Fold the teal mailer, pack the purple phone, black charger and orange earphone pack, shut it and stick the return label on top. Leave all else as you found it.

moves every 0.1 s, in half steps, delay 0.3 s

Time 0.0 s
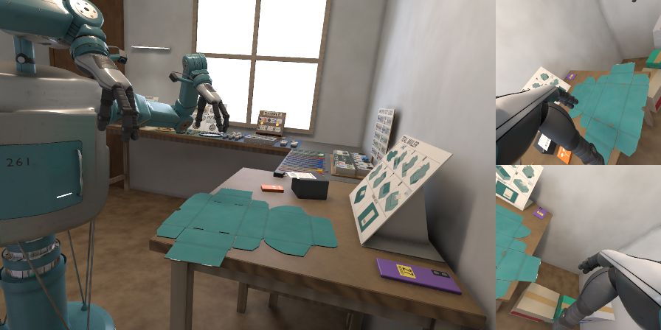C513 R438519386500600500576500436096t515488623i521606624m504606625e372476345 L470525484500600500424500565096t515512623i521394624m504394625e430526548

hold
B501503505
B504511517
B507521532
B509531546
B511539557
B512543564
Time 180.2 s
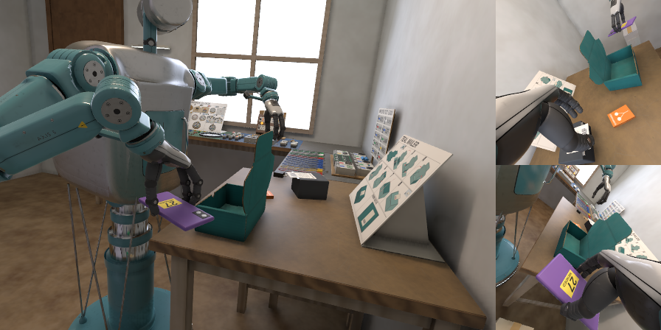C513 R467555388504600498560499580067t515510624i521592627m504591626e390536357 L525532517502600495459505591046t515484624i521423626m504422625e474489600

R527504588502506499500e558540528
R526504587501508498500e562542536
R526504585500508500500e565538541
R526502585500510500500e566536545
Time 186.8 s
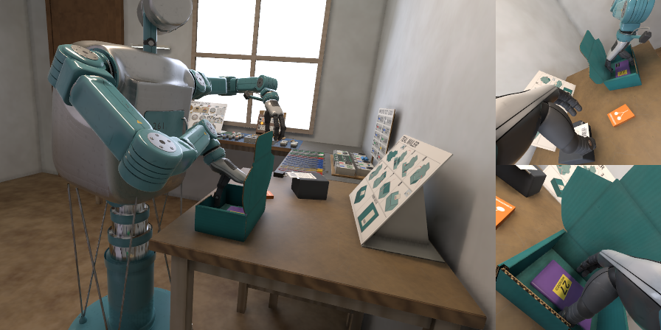C513 R494570443501600495596498471083t515498625i521596625m504597626e458529381 L526534520502600495462505592059t514490624i521416626m504416625e473487600

R484482470500454500500 L512526541502518501500
R484496464499446502500 L513526540502518501500
R485496462499444502500 L513526540502518499500
R485496462500444500500 L513528540502516499500
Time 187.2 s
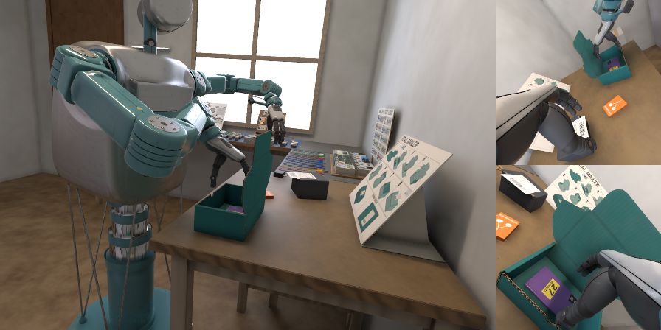C513 R490560440502600495600497491084t515498625i521596625m504597626e456520371 L529539528501600496474504596060t514490624i521416626m504416625e472486601

R485498462502444501500 L511526539502516501500
R483498459502444501500e418456439 L513526540502518501500
R483496453500446500500e418452448 L516530545502520501500
R478494435500452500500e404452452 L517536553502524501500
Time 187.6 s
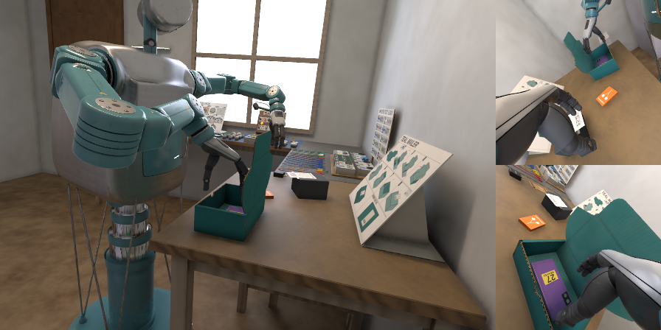C513 R487559433503600496596498527084t515498625i521596625m504597626e440514355 L531544535501600496485504599060t514490624i521416626m504416625e472487601

R473492417502458501500e390452458 L519540562502526501500
R469492403502468501500 L522544565502528499500
R470492399500478500500 L522542563504528499500
R475492398500486500500 L519540560504526499500
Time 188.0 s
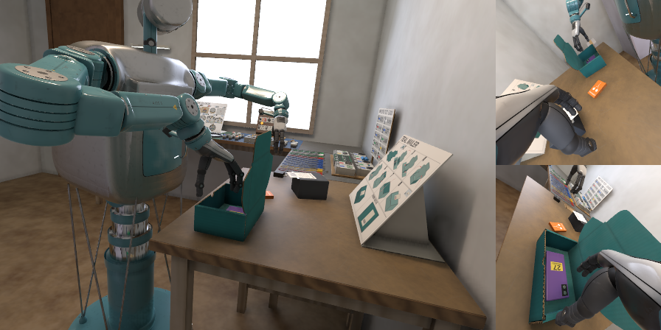C513 R483558421504600497579498561084t515498625i521596625m504597626e420503345 L535551546500600497501503600060t514491624i521416626m504416625e475493600

R479492397 L518536556504524499500
R486490395503504503500 L516532549504522499500
R492490395505512504500 L515528540504518501500
R497490394506518502500 L514524536502516501500
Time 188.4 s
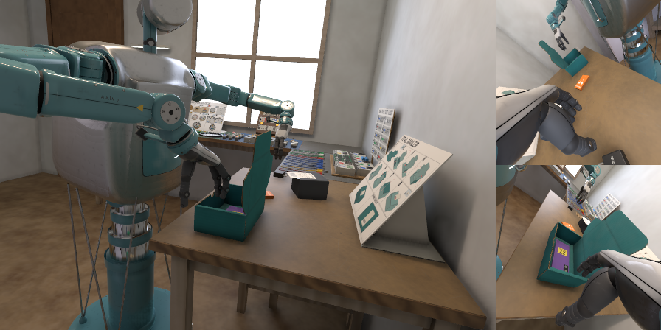C513 R477556400505600499570497572084t515498625i521596625m504597626e398498342 L539560559500600498521502598060t514491624i521416626m504416625e480503596

R499490401504520501500 L511522533502514501500
R500494437502512501500 L506512521
L502504507502502499500
R501500498500502500500
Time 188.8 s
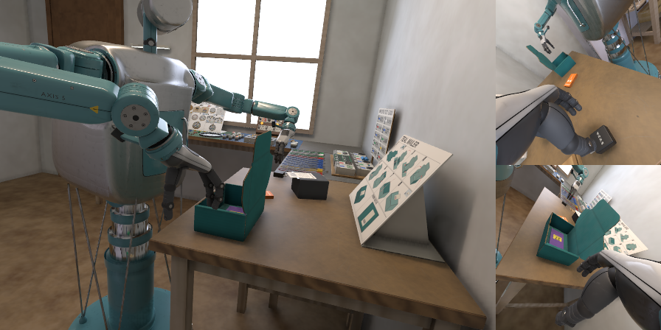C513 R476554378504600503576495564084t515498625i521596625m504597626e387495344 L542566568500600499534501594060t514491624i521416626m504416625e485509592

L500500500
hold
L502514499
L504538501
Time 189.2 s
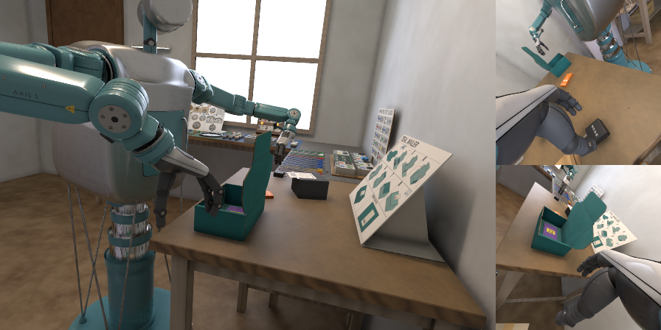C513 R476553372504600503579494561084t515498625i521596625m504597626e386495344 L542567570500600500536500593060t514491624i521416626m504416625e486510592

L504554501
L504552501
L502544501
L499538502
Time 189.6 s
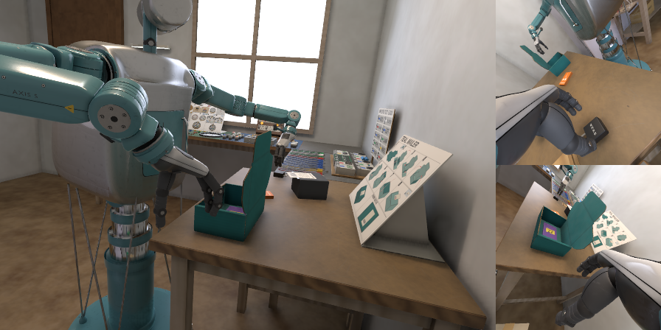C513 R476553372504600503579494561084t515498625i521596625m504597626e386495344 L543572570500600500536500593060t514491624i521416626m504416625e487513590

L500528500
L500514500
hold
hold
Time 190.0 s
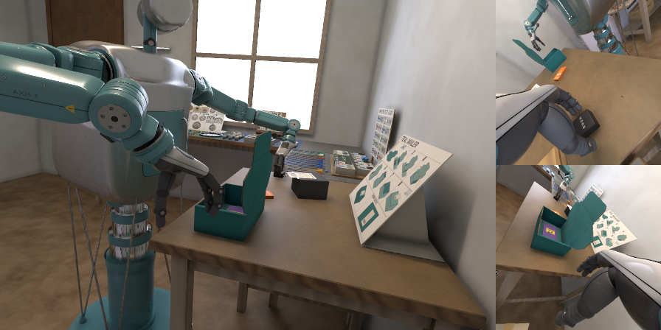C513 R476553372504600503579495561084t515498625i521596625m504597626e386495344 L543582570500600500536500593060t514491624i521416626m504416625e488517588

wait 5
Lt501493500i500505500m500505500
hold
Li500505500m500505500
Lt500496500i500505500m500505500
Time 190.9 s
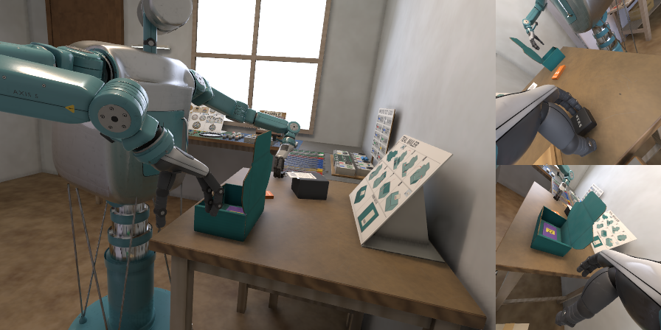C513 R476553372504600503579495561084t515498625i521596625m504597626e386495344 L543582570500600500536500593059t515490624i521416626m504416625e488517588

Lt500497500i500505500m500505500
Lt500497500i500506500m500505500
Lt500497500i500506500m500505500
Lt500496500i500506500m500505500
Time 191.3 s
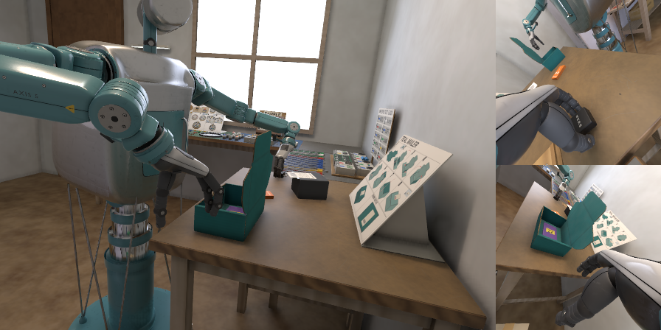C513 R476553372504600503579495561084t515498625i521596625m504597626e386495344 L543582570500600500536500593045t515483624i521423626m504423625e488517588

Li500506500m500505500
Lt500501500i500501500m500505500
Lt500496500i500503499m500501500
Lt501487498i499508498m500502499
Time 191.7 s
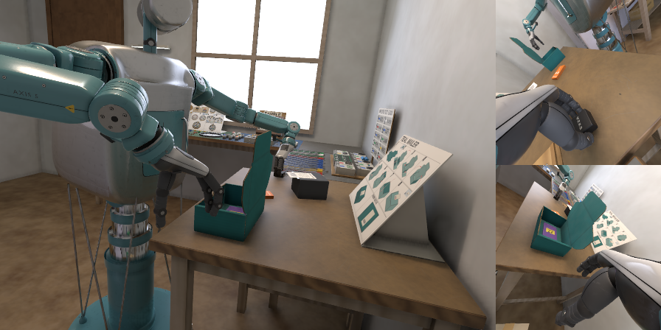C513 R476553372504600503579495561084t515498625i521596625m504597626e386495344 L543582570500600500536500593036t515480624i521430626m504429625e488517588

Lt501479495i499512497m500503498
Lt501480495i499512497m500505498
Lt501480495i500514496m500507498
L500498500i500515496
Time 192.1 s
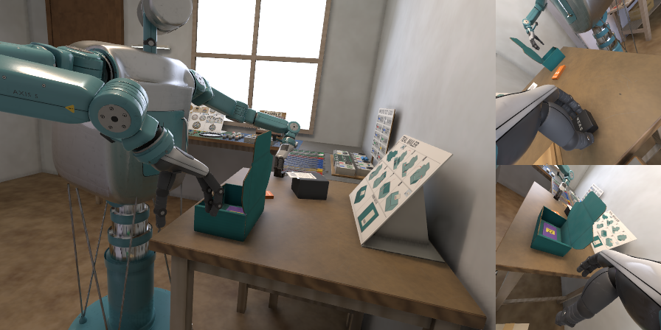C513 R476553372504600503579495561084t515498625i521596625m504597626e386495344 L543582570500600500536500593033t515479624i521431625m504430625e488517588

hold
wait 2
L500484500
L499466498
R498500499 L487448481
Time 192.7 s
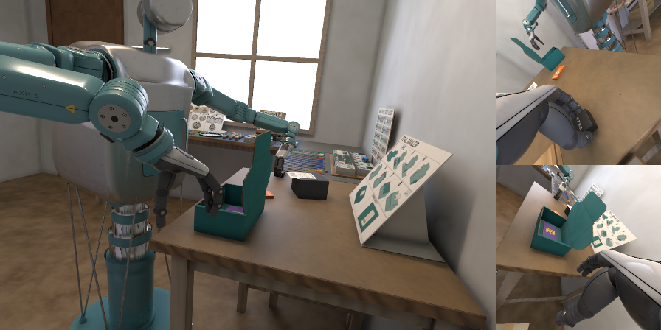C513 R476553372504600503579495561084t515498625i521596625m504597626e386495344 L543582570500600500536500593033t515478624i521431625m504430625e488517588

L472438462
L462432453
L463436451
L475460467
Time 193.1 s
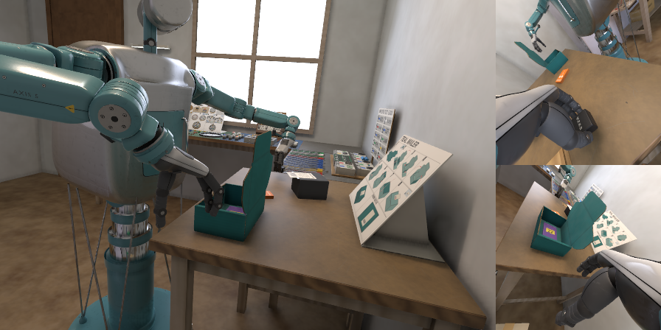C513 R475553372504600503579495561084t515498625i521596625m504597626e386495344 L539570565501600500536499593032t515478624i521431625m504430625e484511592

hold
L498498499
hold
hold
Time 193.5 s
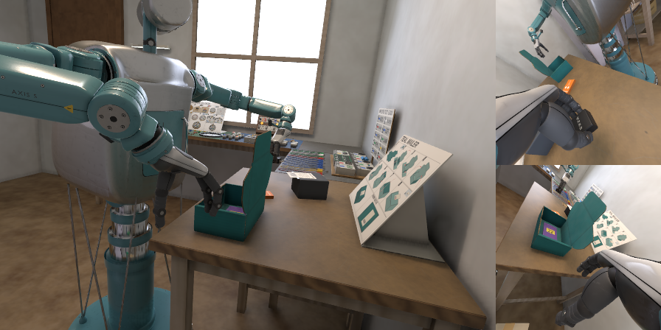C513 R475553372504600503579495561084t515498625i521596625m504597626e386495344 L535563559501600501536499593032t515478624i521431625m504430625e480504597

L483494459499496502500
L467490417500490500500
L460486400500488500500
L458486399500486500500
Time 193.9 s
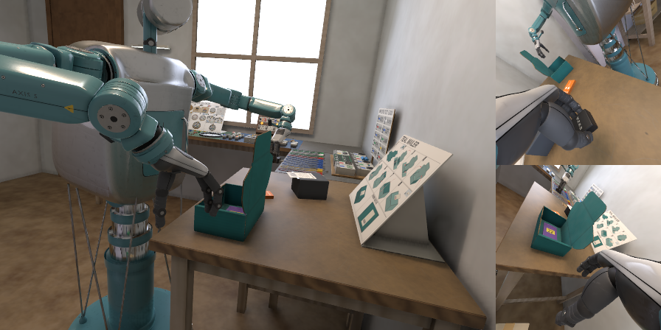C513 R475553372504600503579495561084t515498625i521596625m504597626e386495344 L533562554500600500534500594032t515478624i521431625m504430625e480503597

L460486400498486499500
L458486399498486499500
L458484397498488499500e513516491
L460486398498488501500
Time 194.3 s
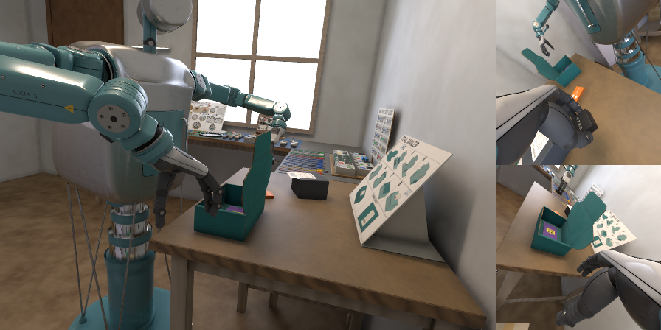C513 R475553372504600503579495561084t515498625i521596625m504597626e386495344 L525560535500600501525499597032t515478624i521431625m504430625e478500598

L460488400498484501500
L460490400498482499500
L460490398498478499500
L460494398500474500500
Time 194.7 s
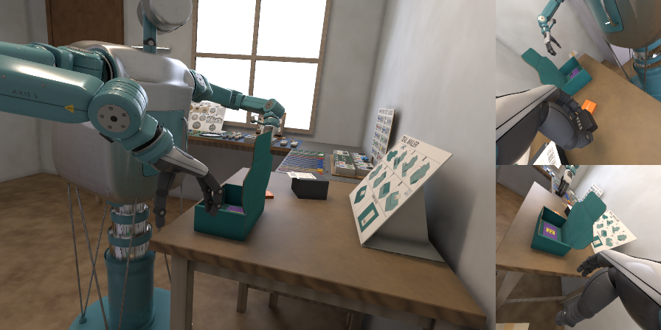C513 R475553372504600503579495561084t515498625i521596625m504597626e386495344 L516557514500600500515500599032t515478624i521431625m504430625e482506595

L462498398500472500500
L465498397498470499500
L465498397498468501500
L464498399498464501500
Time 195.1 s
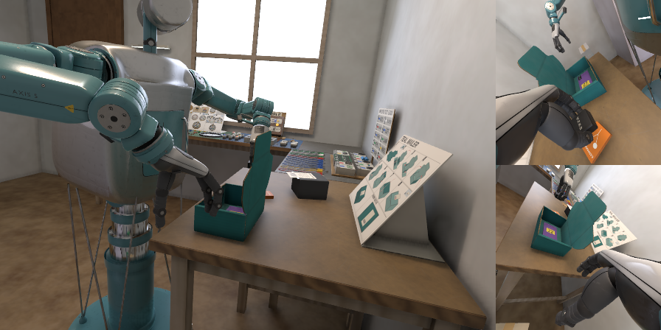C513 R475553372504600503579495561084t515498625i521596625m504597626e386495344 L508556492500600501498499600032t515478624i521431625m504430625e491519584

L467500404500458500500
L473500417500452500500
L483502438498446499500
L491502460499442498500
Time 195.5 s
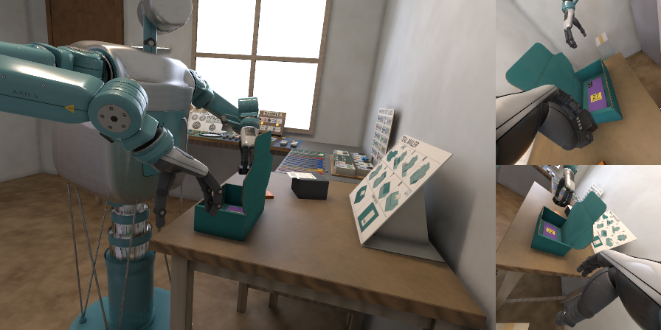C513 R475553372504600503579495561084t515498625i521596625m504597626e386495344 L500556471499600501472499596032t515478624i521431625m504430625e500533562

L494504471501442498500
L496504472500442500500
L498504472500442500500
L496504472500444500500e511492424
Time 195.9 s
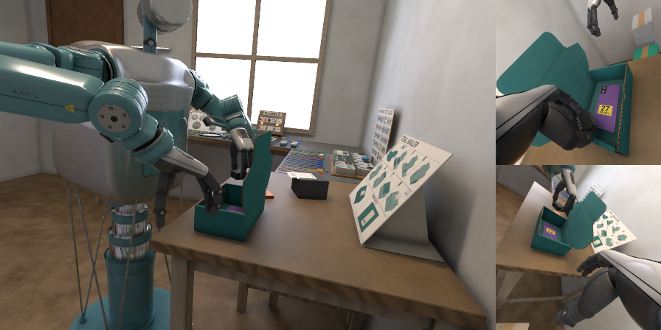C513 R475553372504600503579495561084t515498625i521596625m504597626e386495344 L498557461500600500436500577032t515478624i521431625m504430625e501541542

L496504474500448500500e557426438
L499504477500452500500e578376442
L502502486500464500500e556392452
L502500494500482500500e522448475
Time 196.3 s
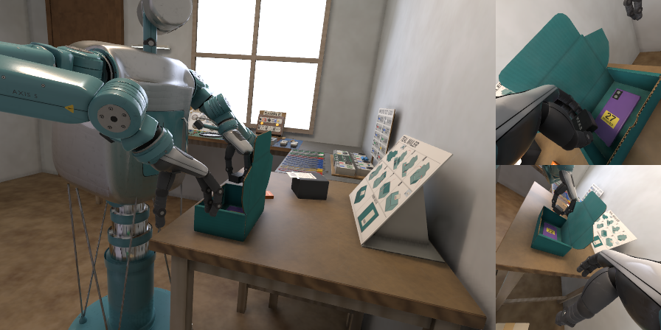C513 R475553372504600503579495561084t515498625i521596625m504597626e386495344 L497558454500600500409500541032t515478624i521431625m504430625e505538526

hold
hold
hold
L499528502500498500500e505492506
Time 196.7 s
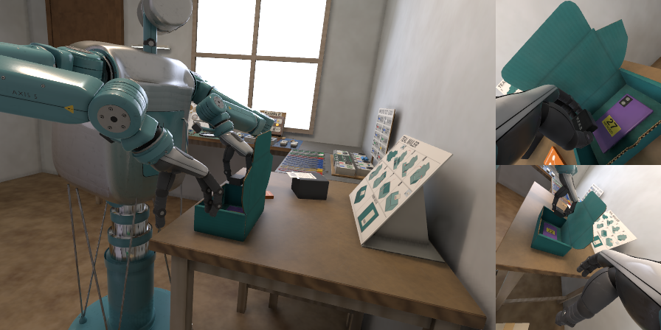C513 R475553372504600503579495561084t515498625i521596625m504597626e386495344 L497558453500600500405500530032t515478624i521431625m504430625e512524520

L501556502e508484509
L508568502500498500500e506488508
L509564499e500504508
L507552498e494514506
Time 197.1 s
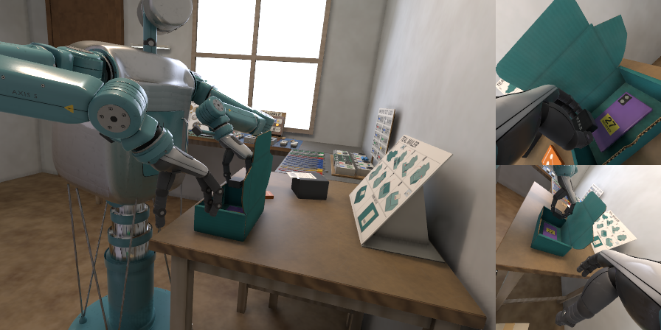C513 R475553372504600503579495561084t515498625i521596625m504597626e386495344 L497565453501600500404501529032t515478624i521431625m504430625e513522521

L502540501
L499532502
L500526500
L500514500
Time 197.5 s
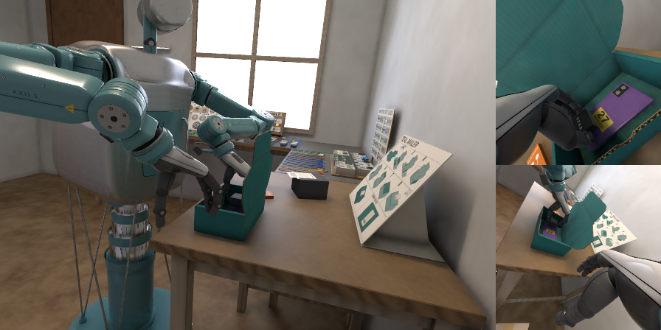C513 R475553372504600503579495561084t515498625i521596625m504597626e386495344 L498575453500600500404500528032t515478624i521431625m504430625e512524522

L500504500
L500500500
hold
hold
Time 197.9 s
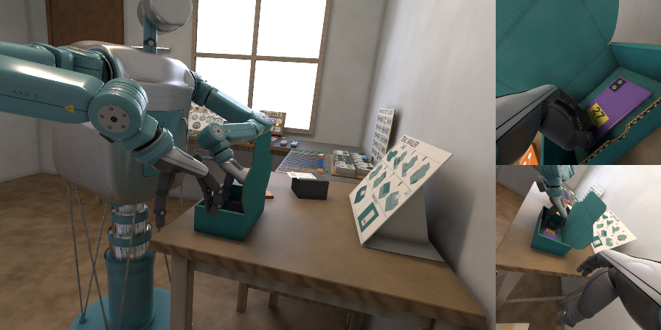C513 R475553372504600503579495561084t515498625i521596625m504597626e386495344 L498579453500600500404500528032t515478624i521431625m504430625e512526523

Lt501490498i499507498m500504499
Lt499500500i500501500m500501500
Lt500501500i500499500m500499500
Lt500501500i500498500m500498500
Lt500501500i500498500m500497500
Lt500502500i500497500m500497500
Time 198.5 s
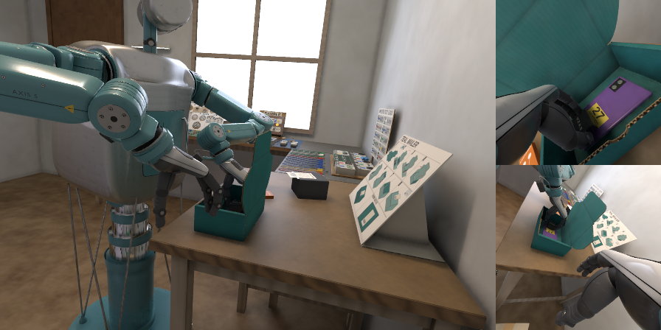C513 R475553372504600503579495561084t515498625i521596625m504597626e386495344 L498579453500600500404500528036t515481624i521430626m504429625e512526523

Lt500504500i500493500m500495500
Lt500503500i500494500
Lt500501500
hold
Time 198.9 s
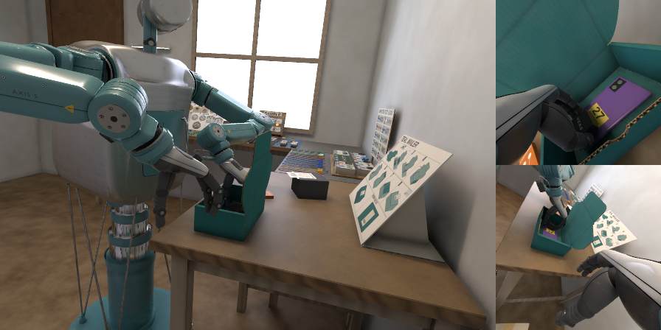C513 R475553372504600503579495561084t515498625i521596625m504597626e386495344 L498579453500600500404500528042t515483624i521426626m503425625e512526523

hold
Lm501500500
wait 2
L500478500t500505500i500495500m500495500
L500452500t500511500i500490500m500489500
L496434501t500515500i500485500m500484500e512470489
L488428505t500513500i500487500m500487500e517454486
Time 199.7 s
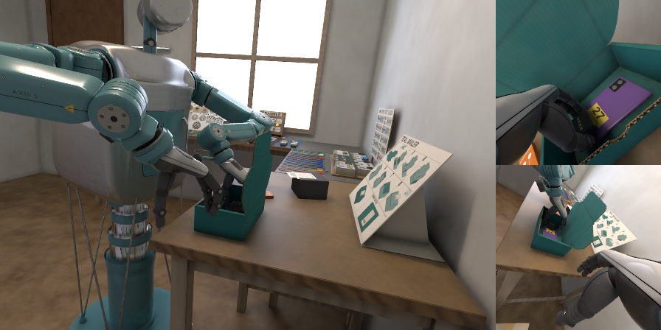C513 R475553372504600503579495561084t515498625i521596625m504597626e386495344 L498577453500600500404500528048t515485624i521421626m504422625e512525523

L486428510500510500500e519450500
L488438519502524501500
L495464530502540501500
L502486534500552500500
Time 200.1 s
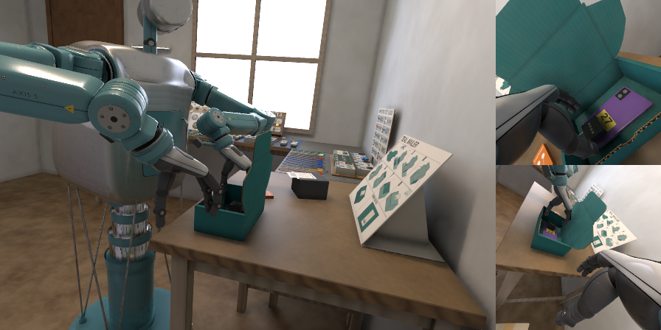C513 R475553372504600503579494561084t515498625i521596625m504597626e386495344 L497564453500600499404501529078t515499625i521406626m504406626e515517521

L505496539500558500500
L505496539500560500500
L505496539499558502500e486464609
L507498544501558502500
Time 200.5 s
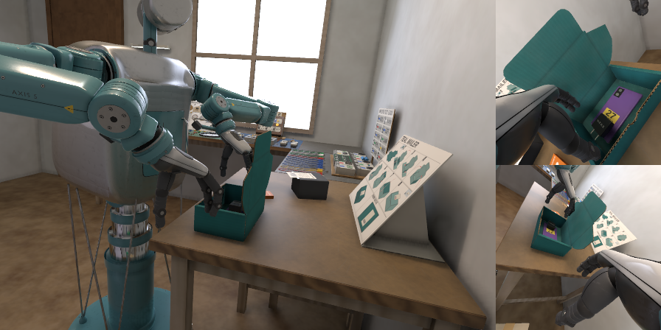C513 R475553372504600503579494561084t515498625i521596625m504597626e386495344 L496558460500600500418500558082t515502624i521405626m504405625e517511538

L518500564502552501500
L528502586500546500500
L537502599499538502500
L543504599499530502500
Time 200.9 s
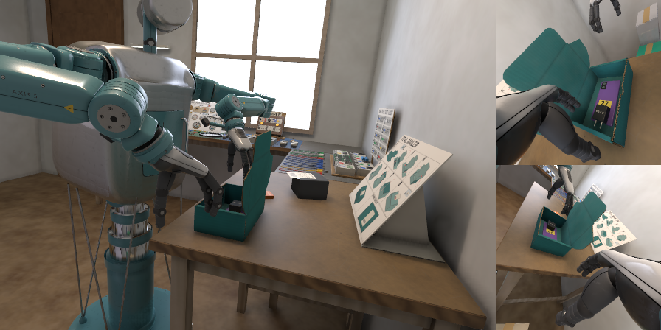C513 R475553372504600503579494561084t515498625i521596625m504597626e386495344 L498557469500600501450500586082t515502624i521405626m504405625e512503562

L550518591500524500500
L556536578500518500500
L559562547
L556576515
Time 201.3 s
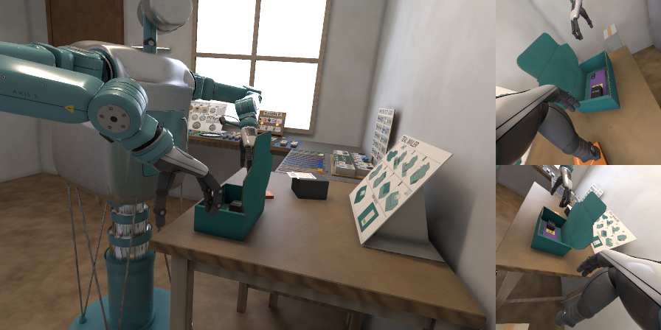C513 R475553372505600503579494561084t515498625i521596625m504597626e386495344 L507558491500600500475500597082t515502624i521405626m504405625e495498586

L534556500e520510483
L511520499501498498500
L500500500
hold
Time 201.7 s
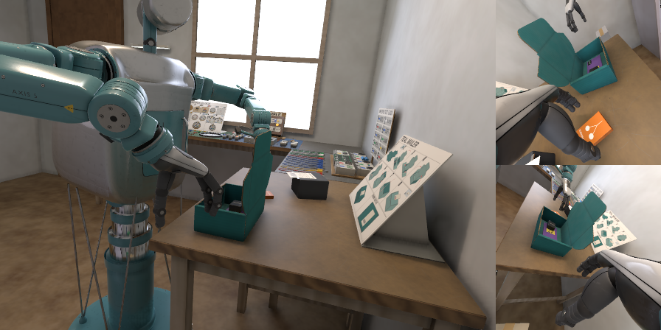C513 R475553372504600503579495561084t515498625i521596625m504597626e386495344 L517571497499600500479500598082t515502624i521405626m504405625e495500586

hold
L504524493
L505548489500498500500
L505554491
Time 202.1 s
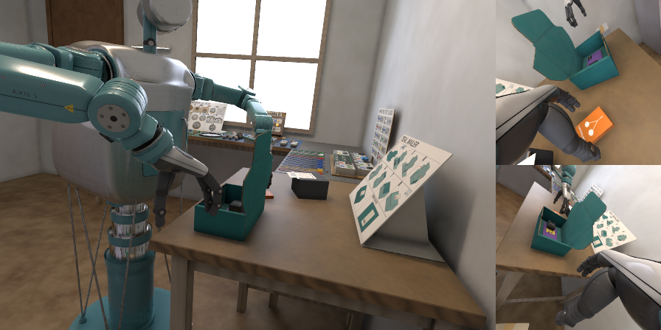C513 R475553372504600503579495561084t515498625i521596625m504597626e386495344 L518572497500600500478500598082t515502624i521405626m504405625e495500586

L501546496
L500526500
hold
L500500500
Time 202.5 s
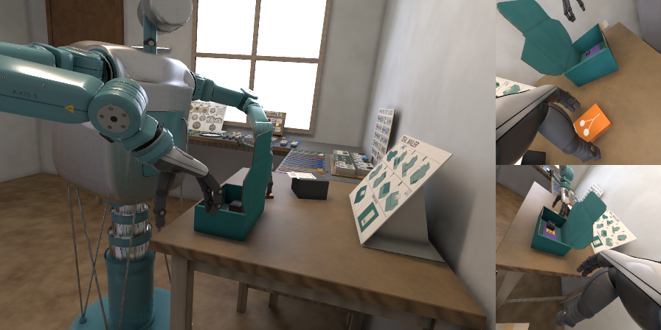C513 R475553372504600503579495561084t515498625i521596625m504597626e386495344 L519580495500600500477500597082t515502624i521405626m504405625e498504583

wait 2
Lt500495500i500503500m500505500
hold
Lt500495500i500503500m500505500
Lt500495500i500503500m500505500
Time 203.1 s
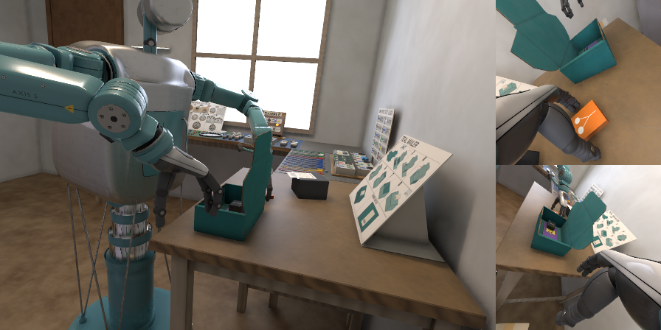C513 R475553372504600503579495561084t515498625i521596625m504597626e386495344 L519583496500600500477500597080t515500624i521405626m504406625e498505583

Lt500495500i500503500m500505500
Lt500496500i500503500m500505500
Lt500496500i500503500m500505500
Lt500496500i500503500m500505500
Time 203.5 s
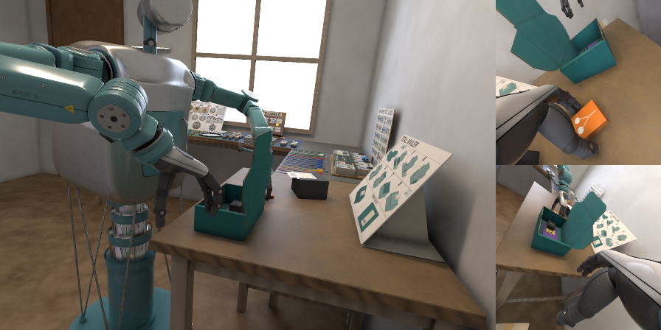C513 R475553372504600503579495561084t515498625i521596625m504597626e386495344 L519583496500600500477500597067t515494624i521409626m504413625e498505583

Lt500496500i500503500m500505500
Lt500496500i500504500m500505500
Lt500496500m500505500
Lt500496500i500504500m500505500
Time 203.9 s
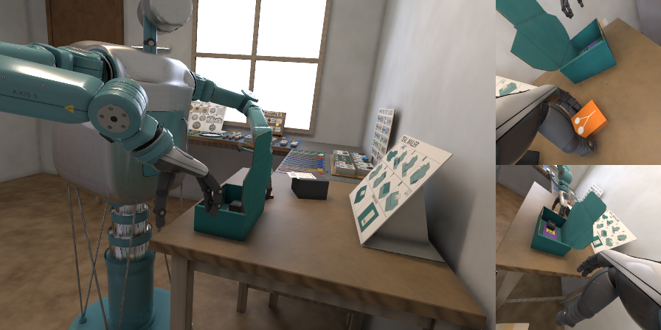C513 R475553372504600503579495561084t515498625i521596625m504597626e386495344 L519583496500600500477500597058t515489624i521413626m504419626e498505583

Lt500501500i500504500m500501500
Li500504500
Li500504500
Li500505500
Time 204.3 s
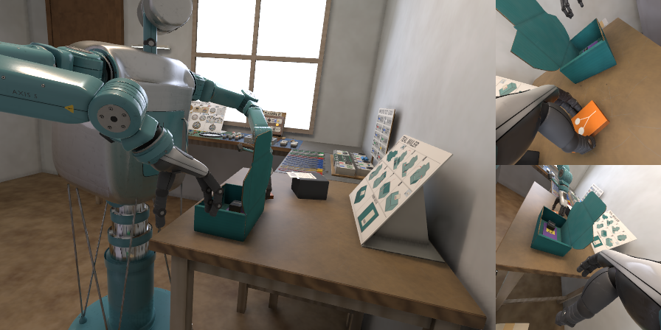C513 R475553372504600503579495561084t515498625i521596625m504597626e386495344 L519582496500600500477500597052t515487625i521418626m504423626e498505583

Li500505500
Li500506500
Lt500498500i500502500m500501500
Lt501491499i500504499m500503499
